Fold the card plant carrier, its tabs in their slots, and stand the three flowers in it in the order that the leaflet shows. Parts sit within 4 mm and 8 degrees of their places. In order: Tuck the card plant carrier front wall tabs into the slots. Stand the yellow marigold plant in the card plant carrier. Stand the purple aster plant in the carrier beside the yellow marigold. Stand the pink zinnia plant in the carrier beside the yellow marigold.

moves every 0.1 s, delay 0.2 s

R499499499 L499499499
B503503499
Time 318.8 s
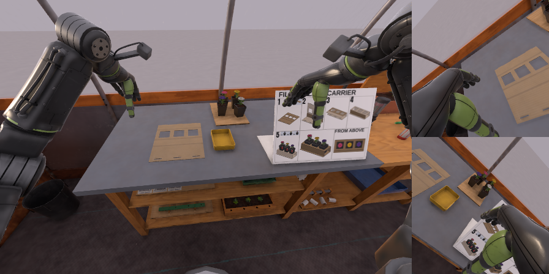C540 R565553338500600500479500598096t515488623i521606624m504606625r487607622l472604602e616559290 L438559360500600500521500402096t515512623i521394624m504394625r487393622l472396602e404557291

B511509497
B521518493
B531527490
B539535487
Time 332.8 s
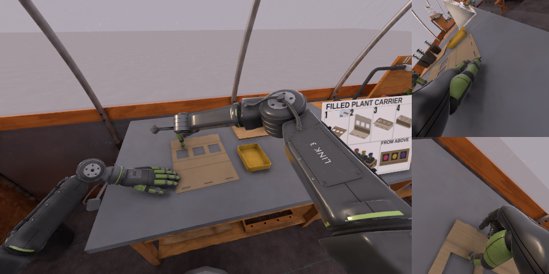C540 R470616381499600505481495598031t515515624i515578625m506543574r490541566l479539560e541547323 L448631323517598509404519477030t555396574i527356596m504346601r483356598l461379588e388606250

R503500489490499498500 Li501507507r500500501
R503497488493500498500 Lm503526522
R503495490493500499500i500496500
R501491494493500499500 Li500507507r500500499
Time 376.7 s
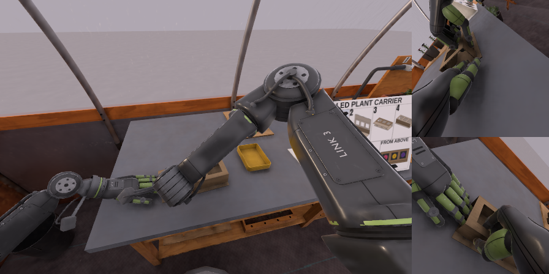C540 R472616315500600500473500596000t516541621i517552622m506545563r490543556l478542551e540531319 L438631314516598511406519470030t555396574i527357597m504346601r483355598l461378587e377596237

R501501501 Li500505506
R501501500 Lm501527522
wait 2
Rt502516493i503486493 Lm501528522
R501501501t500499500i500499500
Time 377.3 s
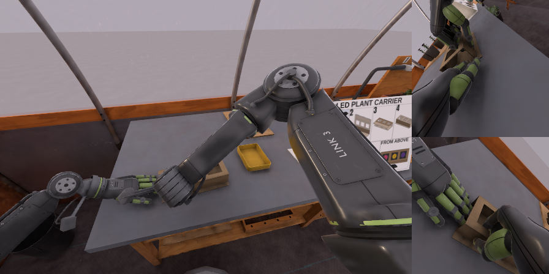C540 R472616315500600501473499596000t516541621i517552622m506545563r490543556l478542551e540531319 L438631314516598511406519470030t555396574i527356597m504346601r483355598l461378587e377596237

R501502501t500498500i500502500
Rt500496500i499504500 Li500505505m501528522
R501502500t500487501i499513501m500500502r500499502l500499501
Rt499479502i498522503m500497505r500498506l501498505
Rt499484502i498515503m500499507r500499504l500499503
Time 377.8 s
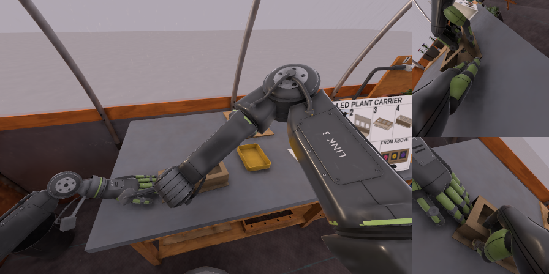C540 R472616315500600501473499596000t516538621i517555622m506545562r490543556l478542551e540531319 L438631314517598511406519470029t555396574i527357597m504346601r483355598l461378587e377596237

R500502501i499508502m500498509r500499503l501498505
Rt500498501m500501512r500499505l501499504 Lm501528522
Rm499502511
Ri500501500m499503510r500500504
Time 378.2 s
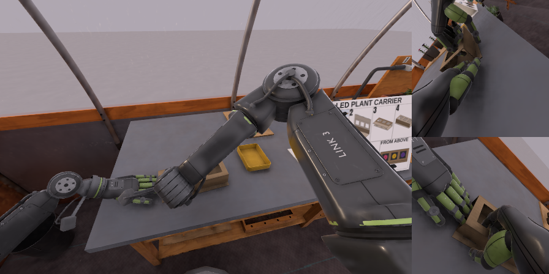C540 R472616315499600501473499596023t515520624i515573625m507542569r490541561l478540556e539531320 L438631314516598511406519470029t555396574i527357597m504346601r483355598l460378587e376596238

R501504502l500500502
Rm500503507 L497513498i501504504
Rm500504506r500500501 L498507498e499495508
L500501498
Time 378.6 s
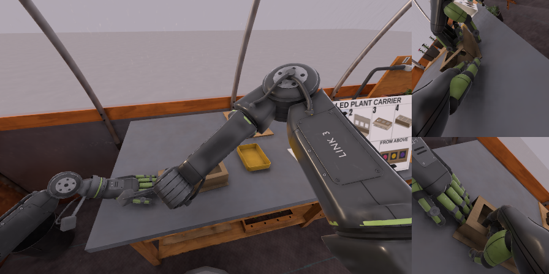C540 R472616315499600502473498596024t515520624i515575625m506542575r490540565l479539559e539531320 L438631314516598511406519470029t555396574i526357597m504346602r483355598l460378587e376596238

L500496499
Rm499503505 L500493499i500502502m502525519
L499493499i500497497m503524517
L497495498i500496496m503519512
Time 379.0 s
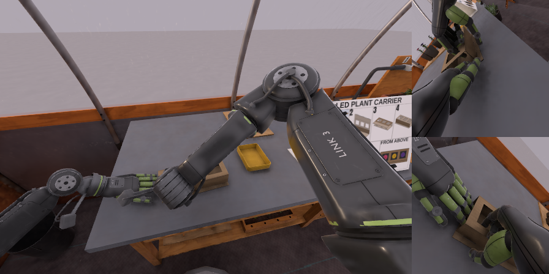C540 R472615315499600502473498596024t515520624i515575625m506543575r490540566l478539560e539531319 L439628314514599509406516470024t555396574i527361601m504353609r483355598l460378587e376594240

Rm500502504 L495497498i500496496m502514509
L491498497m501508505
L484499495m501504503
L478500494m500501501l500499499
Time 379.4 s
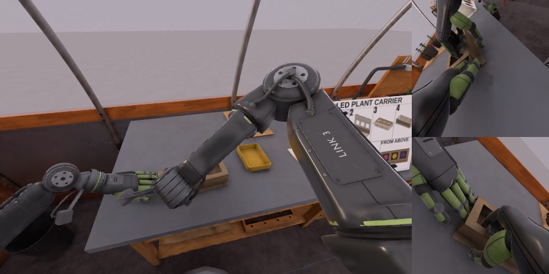C540 R472615315499600502473498596025t515520624i515575625m506544575r490540566l478539560e540531319 L438625313511599508406513470021t555396574i527357597m505363616r483355598l460378586e375593240

L473499493m500495497
L473499492m499494496l500499498
Rm500501504 L483499495m499497497l499498497
L495499498m499489490
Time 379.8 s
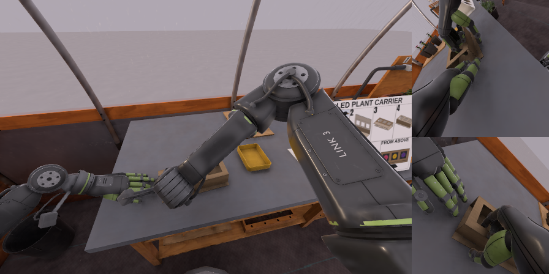C540 R472616315499600502473498596025t515520624i515575625m506544575r490540566l478539560e540531319 L428624310510599507405511470022t555396574i527357597m506361616r483355598l460377586e372588233

Rm499501503 Lm499488489l499498498
hold
Rm499501503 Lm500496495l500499498
Rm500500503 Lm500499498
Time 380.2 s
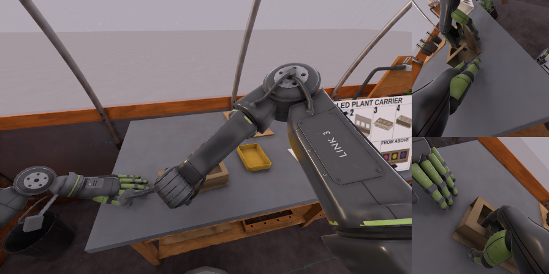C540 R472616315499600502473498596025t515520624i515575625m506544574r490540566l478539560e540531319 L425624309509599507405511470028t555396574i527357597m505349605r483355598l460377585e372588233

L501500501l500501501
hold
Ll500501501
hold
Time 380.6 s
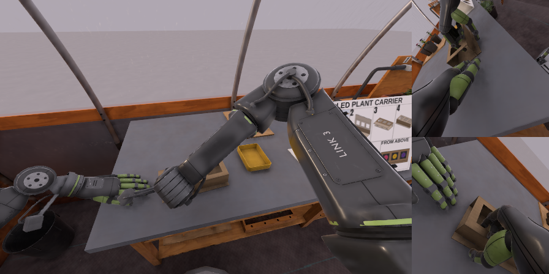C540 R472616315499600502473498596024t515520624i515575625m506543574r490540566l478539560e540531319 L425624309509599507405511470029t555396574i527357597m505347602r483355598l460377584e372588233

hold
R502501499 L496484498
R501498500 L491467497
R501491502 L489449497
R500483504 L491439496500498500500
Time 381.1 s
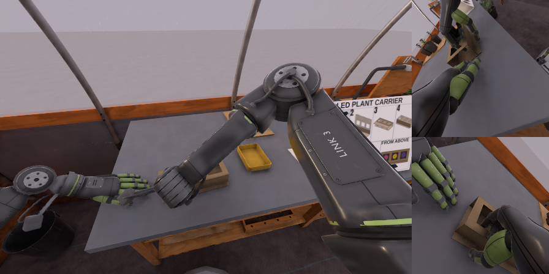C540 R472615315500600501473499596024t515520624i515575625m506543575r490540566l478539560e540531319 L424620309509599507405511470029t555396574i527357597m505347602r483355598l460377585e371585232

R500474502500500500500m500500499 L492440498499490501500
R501466500m500500498 L494450500498482501500
R503455500 L494464502498475500500
R506447502 L493476503498470500500
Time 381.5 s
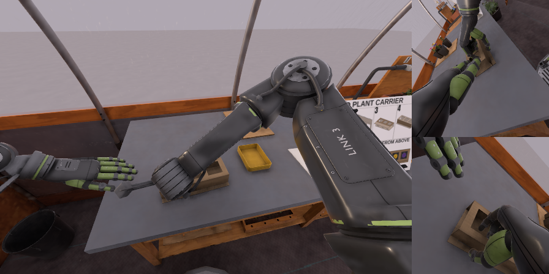C540 R472607316500600501473499596025t515520624i515575625m506544576r490540566l478539560e544525317 L419597308508599507409510461029t555396574i527357597m505347602r483355598l460377585e368577233

R520448509501500500500m500500499 L493481504497468500500
R535454516502501500500 L493481504497467501500
R546459522503501501500e558487484 L494482504497467501500
R549462524504501501500 L494482504498468501500
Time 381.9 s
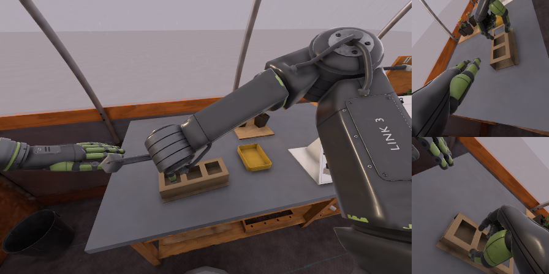C540 R478586319500600502473498596024t515520624i515575625m506544575r490540566l478539560e560515312 L416586310505600506434508425029t555396574i527357597m505347602r483355598l460377585e367571230

R550464524505501501500 L493482503498468500500
R550464524505501501500 L492482503497468500500
R550463525504501501500 L492482504497468501500
R549463526504502501500 L493483505498470501500
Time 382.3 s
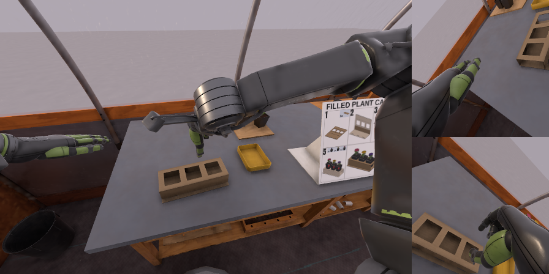C540 R498571329498600508475492596024t515520624i515575625m506544574r490540566l478539560e585515303 L412579311502600504477504403029t555396574i527357597m505347602r483355598l460377585e366568233

R550464526504502500500e540511475 L495486504498476501500
R550464525505501500500e535512475 L497490502498483501500
R549464524505501501500e530514478 L498495500499491500500
R549464523505502501500e525514481
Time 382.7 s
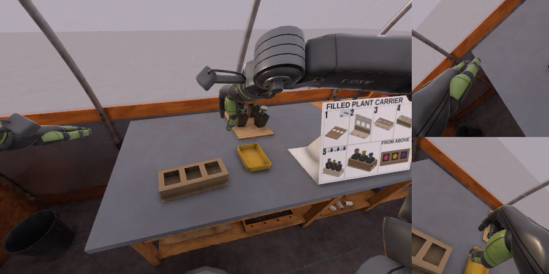C540 R519555340497599514477486596024t515520624i515575625m506544574r490540566l478539560e603520292 L409573313500600501516501401029t555396574i527357597m504347602r483355598l460377585e368566244

R547465523504502501500e519512484
R543468522504501501500e514510488
R535474518504501500500
R525481513
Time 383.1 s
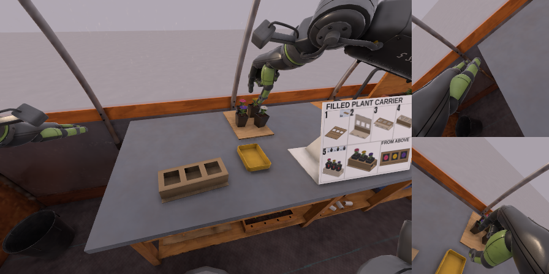C540 R539540351495598520479479596024t515520624i515575625m506544574r490540566l478539560e612526285 L408572313500600500521500402029t555396574i527357597m505347602r483355598l460377585e368566244

R513490506
R504496501501500500500 L500499499
hold
hold
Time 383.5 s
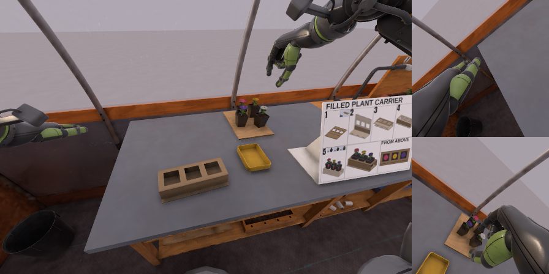C540 R548534356495597523479477595024t515520624i515575625m506544574r490540566l478539560e613527284 L408572313500600500521500402029t555396574i527357597m505347602r483355598l460377585e368566244

R500499499
hold
R499499499 L500499499
hold
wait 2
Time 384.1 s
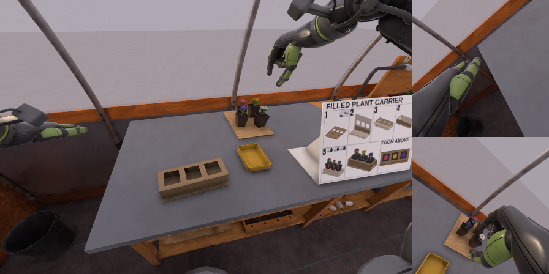C540 R548534356495597524479476595024t515520624i515575625m506544574r490540566l478539560e613527284 L408572313500600500521500402029t555396574i527357597m505347602r483355598l460377585e368566244

Lt503502501i499502502m500500501
Lt519519511i498510510m500506506r500502502
Lt522547530i496522520m500518515r502510510l502503504
Lt501576544i495532523m499534520r503524518l506509510
Lt458591541i496524516m499534516r504529519l509512513
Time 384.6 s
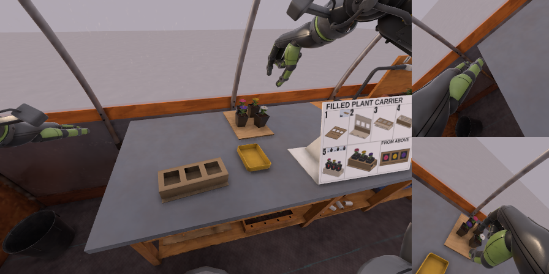C540 R548534356495597524479476595024t515520624i515575625m506544574r490540566l478539560e613527284 L408572313500600500521500402038t572413585i525366607m505354609r483358601l460378586e368566244

Lt445573523m500525509l509512511
Lt454544505i499508503m500515503r502515506l506508507
L500499499t477520497m500508501r501509503l503503503
Lt489508497l502504503
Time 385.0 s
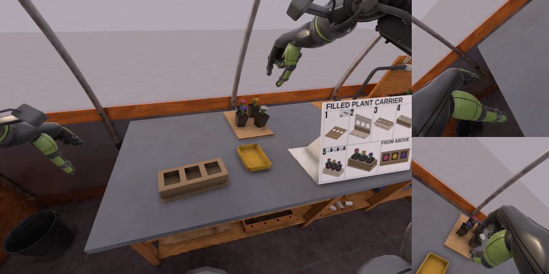C540 R548534356495597524479476595024t515520624i515575625m506544574r490540566l478539560e613527284 L408572313500600500521500402096t526505625i521391623m504389625r487387620l470391599e368566244

Lt495503499
hold
hold
hold
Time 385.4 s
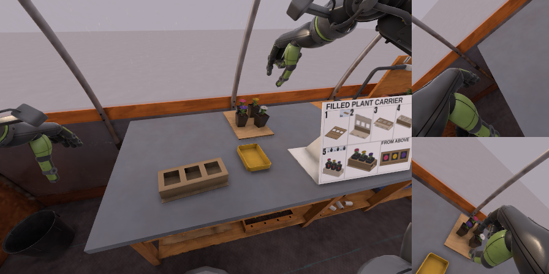C540 R548534356495597524479476595024t515520624i515575625m506544574r490540566l478539560e613527284 L408572313500600500521500402096t515513623i521395624m504393625r487393621l472395602e368566244

B501496498
B503486494
B504474490
L505498501 B506463485
B508453481
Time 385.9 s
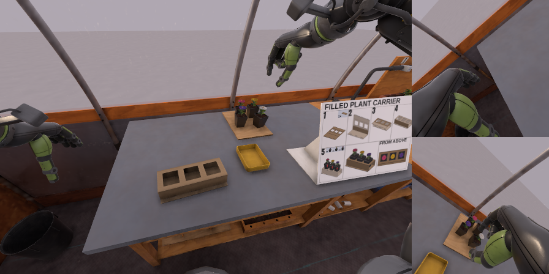C540 R548533356496597524479476595024t515520624i515575625m506544574r490540566l478539560e617527285 L408572313501600500521500402096t515512623i521395624m504393625r487393621l472395602e372566246

R503500500 B509446478
B509441477
B509438475
B509437475
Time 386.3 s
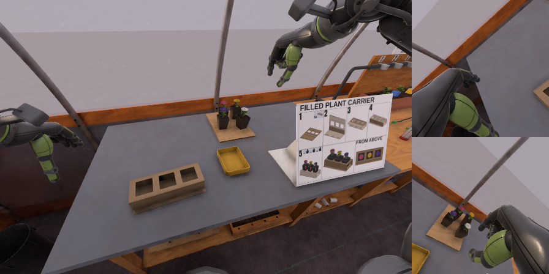C540 R548534356495597523480476595024t515520624i515575625m506544574r490540566l478539560e617527284 L408572313500600500521500402096t515512623i521395624m504393625r487393621l472395602e372566246

B509439475
B509443477
B508450479
L498500498500500500500 B507458483
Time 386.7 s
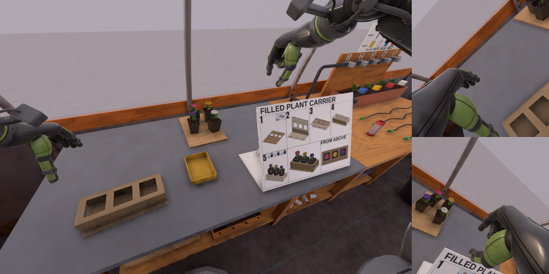C540 R547534356495597523479476595024t515520624i515575625m506544574r490540566l478539560e616527284 L408572313500600500521500402096t515512623i521395624m504393625r487393621l472395602e371566246

B505468487
L497500498 B504479492
B502491496
B502493497
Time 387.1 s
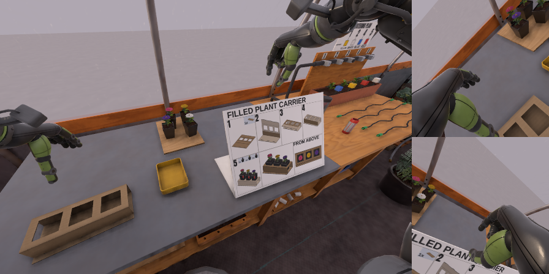C540 R547534356495597523480476595024t515520624i515575625m506544574r490540566l478539560e612526284 L407572312500600500521500402096t515512623i521395624m504393625r487393621l472395602e367566243

B505486494
B510474489
B515462484
B518452480
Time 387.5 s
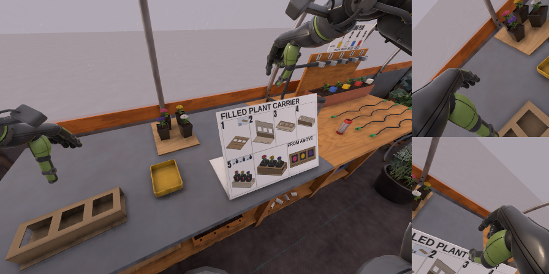C540 R548533356496597524479476595024t515520624i515575625m506544574r490540566l478539560e617527286 L408573313501600500521500402096t515512623i521395624m504393625r487393621l472395602e372566247

B520445476
B521441474
L498499498 B522439474
B522440474
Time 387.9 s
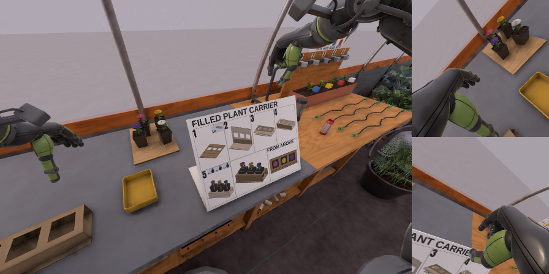C540 R548534356495597523480476595024t515520624i515575625m506544574r490540566l478539560e617527285 L408572313500600500521500402096t515512623i521395624m504393625r487393621l472395602e371566247

B521443475
B519448477
B517455481
B513465485
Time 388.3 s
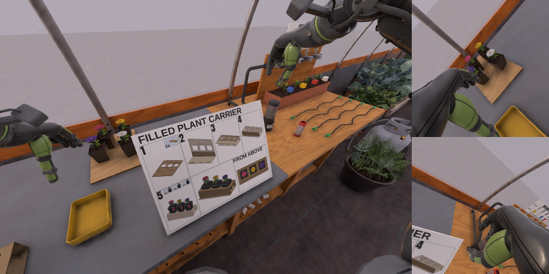C540 R547534356495597523479476595024t515520624i515575625m506544574r490540566l478539560e615527284 L408572313500600500521500402096t515512623i521395624m504393625r487393621l472395602e370566246

B509476490
B505487494
hold
hold
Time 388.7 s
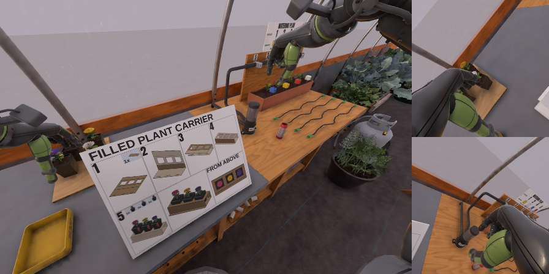C540 R547534355495597523480476595024t515520624i515575625m506544574r490540566l478539560e612526284 L407572312500600500521500402096t515512623i521395624m504393625r487393621l472395602e367566243

hold
hold
hold
hold
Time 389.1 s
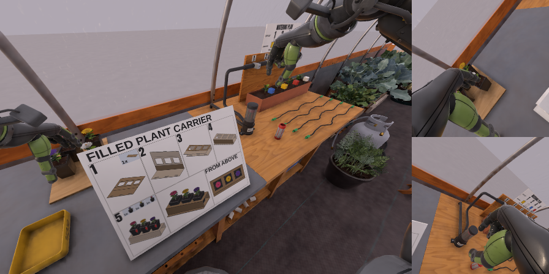C540 R548533356496597524479476595024t515520624i515575625m506544574r490540566l478539560e613527285 L408572313500600500521500402096t515512623i521395624m504393625r487393621l472395602e369566244

hold
hold
L488503506500496500500t500493502i500510502m500507500r500508500l500505503
L477507516500492500500t500488502m500512500r500512500l500509505
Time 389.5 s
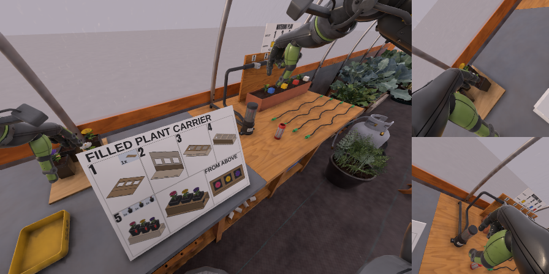C540 R548534356495597523479476595024t515520624i515575625m506544574r490540566l478539560e613527284 L408572313500600500521500402096t515512623i521395624m504393625r487393621l472395602e368566244

L471509532500490500500t500488501i500508501m500512500r500512500l500509505
L470509546500491500500t500496500i500504500m500505500r500505500l500504502
L470509554500492500500t500498500i500504500m500505500r500504500l500503501
L471508557501492501500i500499500m500501500
